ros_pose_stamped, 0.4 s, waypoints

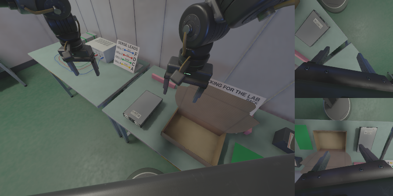R 356 -151 407, 0 0 -100, 48 88 0, 90. L 573 216 366, 0 2 -100, 12 99 2, 86. Camera 125 -9 694, 62 -8 -78, -13 -99 0
right_pose: {position: {x: 0.3562, y: -0.1513, z: 0.4074}, orientation: {x: 0.250, y: 0.968, z: 0.000, w: 0.000}}
right_gripper: {position: 0.0904}
left_pose: {position: {x: 0.5729, y: 0.2156, z: 0.3664}, orientation: {x: -0.060, y: -0.998, z: -0.009, w: 0.001}}
left_gripper: {position: 0.0860}

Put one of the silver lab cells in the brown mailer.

right_pose: {position: {x: 0.3900, y: -0.1530, z: 0.3791}, orientation: {x: 0.469, y: 0.883, z: 0.006, w: -0.006}}
right_gripper: {position: 0.0316}
left_pose: {position: {x: 0.5315, y: 0.1691, z: 0.3128}, orientation: {x: -0.209, y: -0.977, z: -0.034, w: 0.005}}
left_gripper: {position: 0.0316}
